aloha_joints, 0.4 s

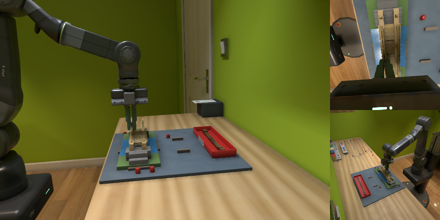R joints -6 22 89 0 69 -84, 494 -21 945, -1 0 -100, 100 0 -1, 5. Torso joints 348. Base. Camera 529 -765 1148, 10 97 -21, 99 -11 -4
[-0.103, 0.382, 1.559, -0.001, 1.211, -1.464, 0.05, 0.348, 0.000, 0.000, 0.000]

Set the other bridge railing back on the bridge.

[-0.103, 0.380, 1.562, 0.000, 1.207, -1.464, 0.19, 0.348, 0.000, 0.000, 0.000]
